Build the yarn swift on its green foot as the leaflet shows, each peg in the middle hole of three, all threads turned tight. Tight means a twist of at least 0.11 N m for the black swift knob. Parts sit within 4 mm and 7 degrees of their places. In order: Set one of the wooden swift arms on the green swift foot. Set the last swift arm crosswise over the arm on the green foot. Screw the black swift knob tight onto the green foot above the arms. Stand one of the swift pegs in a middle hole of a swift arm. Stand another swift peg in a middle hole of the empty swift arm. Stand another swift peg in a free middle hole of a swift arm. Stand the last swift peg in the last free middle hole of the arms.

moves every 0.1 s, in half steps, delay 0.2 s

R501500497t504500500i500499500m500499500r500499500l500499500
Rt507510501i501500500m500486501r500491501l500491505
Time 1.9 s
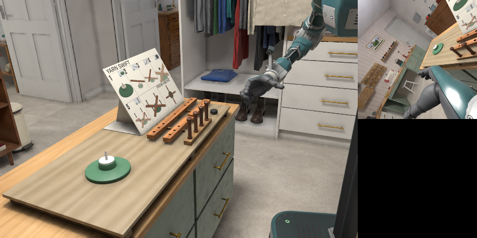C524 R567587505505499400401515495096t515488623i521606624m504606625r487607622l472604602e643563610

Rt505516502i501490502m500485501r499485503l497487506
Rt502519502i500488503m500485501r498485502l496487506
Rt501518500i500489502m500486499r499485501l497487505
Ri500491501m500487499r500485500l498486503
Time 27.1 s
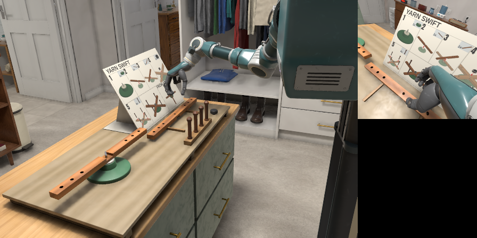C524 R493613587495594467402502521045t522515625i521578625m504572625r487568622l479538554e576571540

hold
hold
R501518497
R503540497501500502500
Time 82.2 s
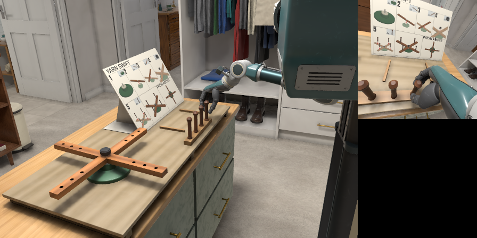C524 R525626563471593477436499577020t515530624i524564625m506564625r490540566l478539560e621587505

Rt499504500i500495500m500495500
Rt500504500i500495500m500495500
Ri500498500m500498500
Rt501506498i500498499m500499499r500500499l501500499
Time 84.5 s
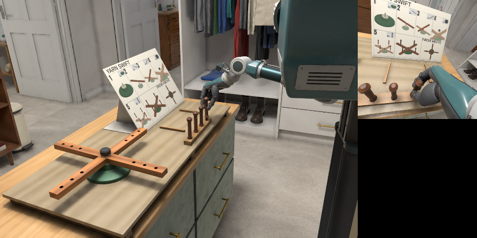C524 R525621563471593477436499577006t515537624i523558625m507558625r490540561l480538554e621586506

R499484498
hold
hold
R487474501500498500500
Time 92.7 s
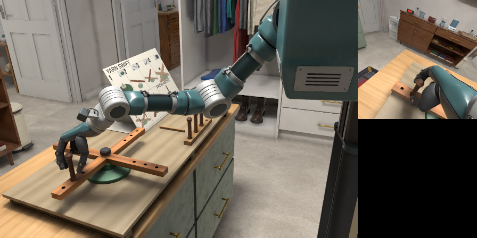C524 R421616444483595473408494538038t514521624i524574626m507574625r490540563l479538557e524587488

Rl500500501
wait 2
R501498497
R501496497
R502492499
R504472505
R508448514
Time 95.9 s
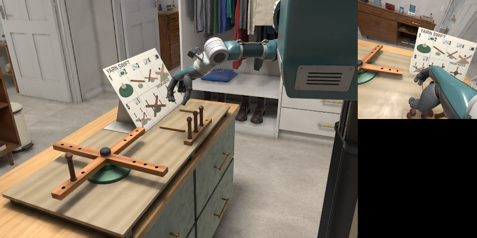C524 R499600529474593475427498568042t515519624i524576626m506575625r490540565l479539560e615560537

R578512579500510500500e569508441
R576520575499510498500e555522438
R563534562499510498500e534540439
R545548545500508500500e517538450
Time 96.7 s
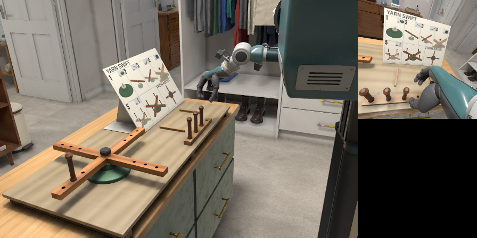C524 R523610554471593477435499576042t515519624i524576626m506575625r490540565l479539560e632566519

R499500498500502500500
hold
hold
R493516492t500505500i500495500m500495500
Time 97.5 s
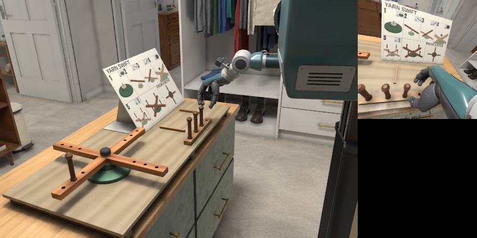C524 R523617553471593477436499577035t515522624i524572626m506572625r490540565l479539560e631570517

R483528483t500503500i500494500m500495500
R489514489t500504500i500494500m500495500
R496508495i500494500m500495500
Rt500504500i500494500m500495500
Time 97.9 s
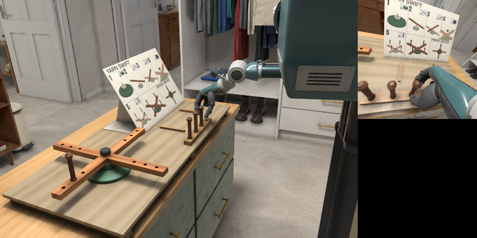C524 R518625550471593477436499577024t515526624i524565626m506565625r490540565l479539560e627576515

R499502498t499504500i500494500m500495500
Rt499504500m500495500
Rt500504500
Rt500504500
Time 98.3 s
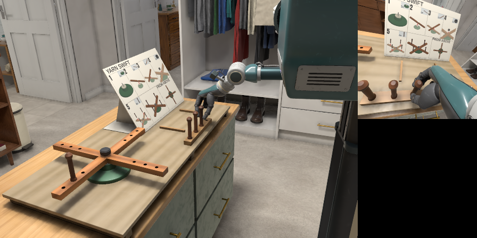C524 R518626549471593477436499577013t515530624i524557626m506559626r490540565l479539560e627576515

Rt500501500i500498500
Rt500506498i499495498m500496498r500501500l500500499
Rt501511496i498493497m500493496r500500498l501500497
Rt502515495i498492497m500492496r500500497
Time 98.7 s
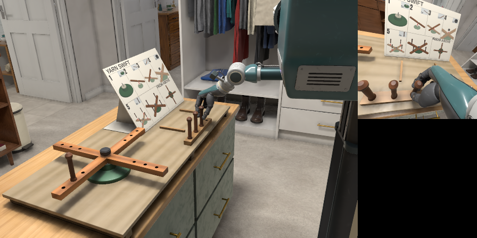C524 R518626549471593477436499577009t515532625i524556626m506557626r490540565l479539559e627576515

Ri499494498l501501497
Ri499493498r500500497l501501497
Rr500500497
Rl500500498
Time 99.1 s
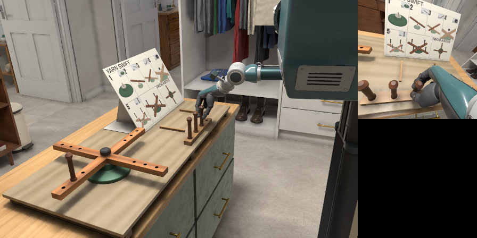C524 R518626549471593477436499577006t515534624i524554625m506556625r491540563l479539556e627576515

Rr499500497l500500498
hold
hold
Rr500501498l501499501
Rr500501499
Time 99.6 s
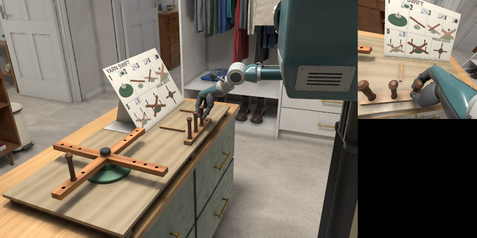C524 R518626549471593477436499577006t515534624i524554625m507556625r490540558l479539553e627576515

hold
Rl501499501
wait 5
R499480496
R499458496
R499444498500498500500
R501444497
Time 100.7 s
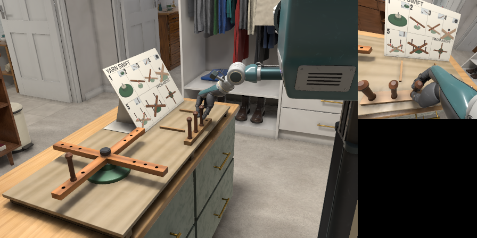C524 R518624549471593477436499577006t515534624i524554625m507556625r490540558l480538554e627575515

R499464498
R499486498
R499498498
hold
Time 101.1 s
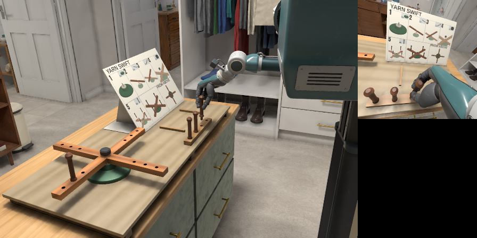C524 R518615549472593477435499576006t515534624i524554625m507556625r490540558l480538554e628572517

hold
R488474502
R474446504502498499500
R452422504502496499500e463476555
R438418496502496499500e449472567
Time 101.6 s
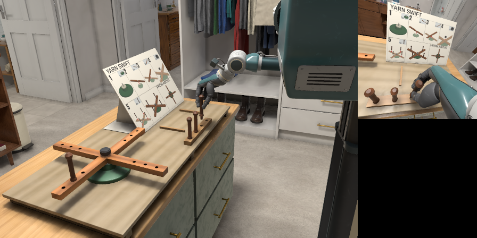C524 R517612549472593477435499576006t515534624i524554625m507556625r490540558l480538554e626571520

R417428481502496499500e429476572
R403450465500496500500e414480572
R396472454500496500500
R396490448502496499500
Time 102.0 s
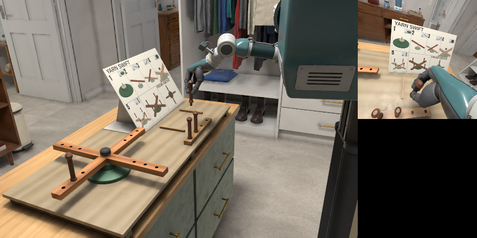C524 R503597547473593477433499574006t515534624i524554625m507556625r490540558l480538554e613566534

R397498444503496501500
R397498444501496502500
R397498444501496502500
R396498442500494500500
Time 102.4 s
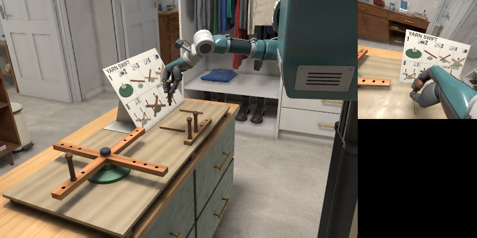C524 R482595537474594477431498573006t515534624i524554625m507556625r490540558l480538554e591566542

R395500440502494499500
R395498440503496501500
R396498442503496501500
R398496443501496502500
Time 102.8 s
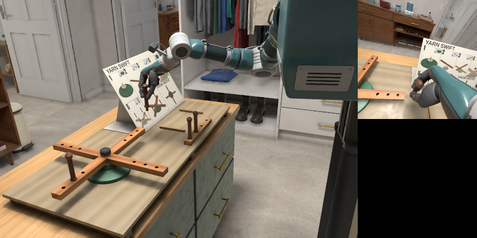C524 R461595527475594477429499570006t515534624i524554625m507556625r490540558l480538554e566576536

R398498443501494502500
R398498443503496501500
R398500443503496501500
R399502445503496501500
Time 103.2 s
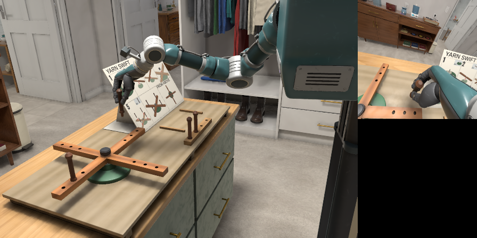C524 R443595517476594477427498568006t515534624i524554625m507556625r490540558l480538554e550578529

R400514447503496501500
R405524449
R416538455501498502500
R431542465501496502500
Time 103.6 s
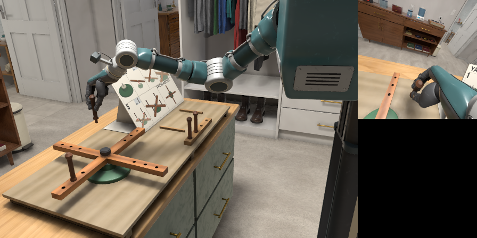C524 R419597504477595477425497566006t515534624i524554625m507556625r490540558l480538554e526576513

R449542475
R467534481
R486520491501500502500
R497506497
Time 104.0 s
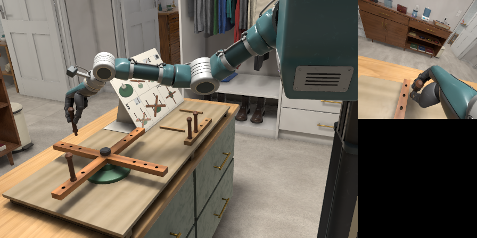C524 R406605498478595477423497564006t515534624i524554625m507556625r490540558l480538554e517573504

hold
R502500499
hold
R500500496
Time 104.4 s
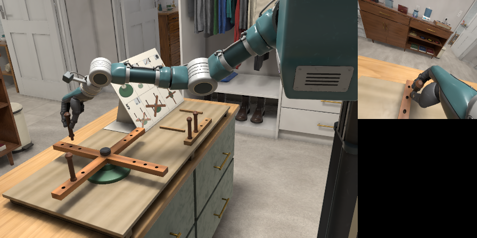C524 R404607497477595477423497564006t515534624i524554625m507556625r490540558l480538554e517573503

R500504494
R499506492
R496506491
R496506491
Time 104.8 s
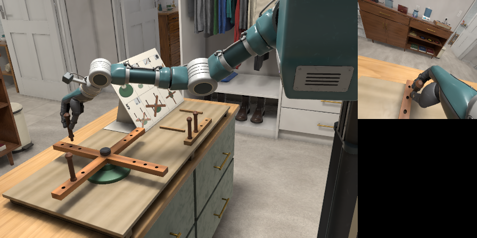C524 R404608497477595477423497564006t515534624i524554625m507556625r490540558l480538554e517573503

R498506490
R499508492
R500508494
R500508496
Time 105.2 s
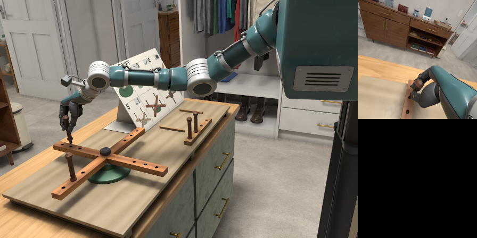C524 R403609495477595477423497564006t515534624i524554625m507556625r490540558l480538554e516573501

R501510497
R501510497
R501510497
R503510497
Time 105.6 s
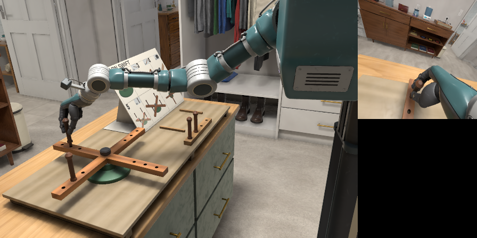C524 R403612495477595477423497564006t515534624i524554625m507556625r490540558l480538554e516574501

R503510497
R500508496
R500508494
R500508494
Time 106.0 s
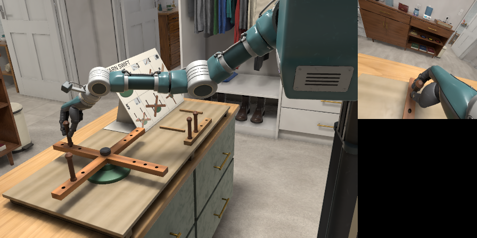C524 R403614495477595477423497564006t515534624i524554625m507556625r490540558l480538554e516574500

R500510494
R500508496
hold
hold
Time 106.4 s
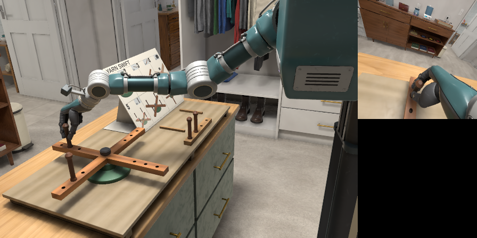C524 R402616494477595477423497564006t515534624i524554625m507556625r490540558l480538554e516575499

R503498497
hold
Rt501510497i499495498m500494497l500500501
Rt500503499i500498499m500498499l500500501
R501496497t500499500i500501500m500501500l501500500
Rt500499500i500501500l501500500
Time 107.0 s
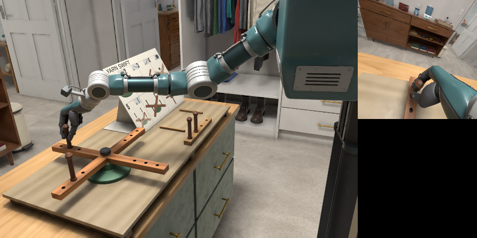C524 R402616494477595477423497564006t515534624i524554625m507556625r490540558l479538554e516575499

Rt500498500i500502500m500502500
Rt500498500i500502500m500503500
Rt500494500i500507500m500508500r500500501l500500501
Rt500489500i499515500m500513500r500500503l500500503
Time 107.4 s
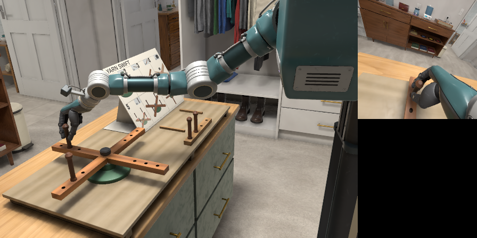C524 R402616494477595477423497564010t515532624i525556625m507558625r490540558l479538554e516575499

Rt500486500i499516500m500515500
Rt500491500i499513500l500500503
Rt500497500r500500502l500501503
Rr500500502
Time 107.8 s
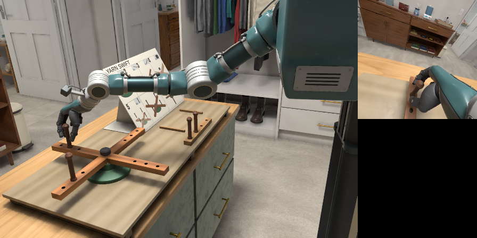C524 R402616494477595477423497564040t515518624i524573626m507574625r490540561l479538557e516575499

Rr500500502
R502498499r500500502
Rr500500502
R502496499r500500502
R504492499r500500502
R506472504e499490515
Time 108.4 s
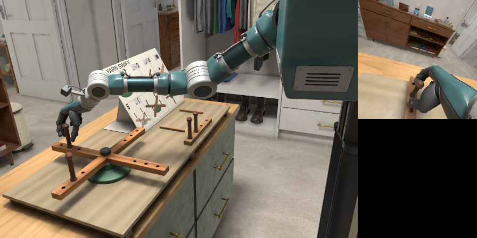C524 R402616494477595477423497564042t515519624i523576626m507575625r490540564l479539559e516575499

R513448510
R525426525498502501500
R542420535498504501500
R565438541498504501500
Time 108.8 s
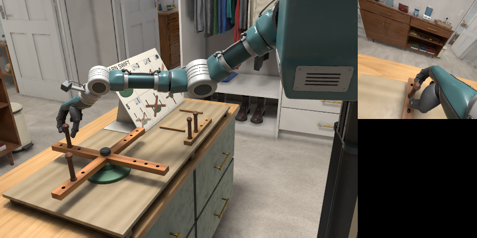C524 R404609495477595477423496564042t515519624i523576626m507575625r490540566l479539559e517573504

R586462539498504501500
R601488538497504499500
R604498537499504498500e585522559
R606504534499504498500
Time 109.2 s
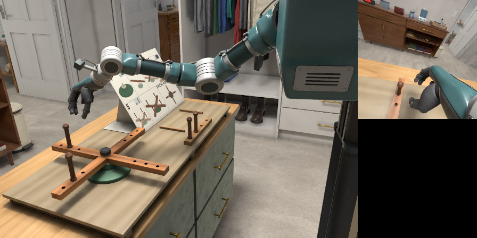C524 R415598503475594477425496566042t515519624i523576626m507576625r490540566l479539559e525576512

R606504534497504499500
R607506533497504499500
R607506533498504501500
R606506534
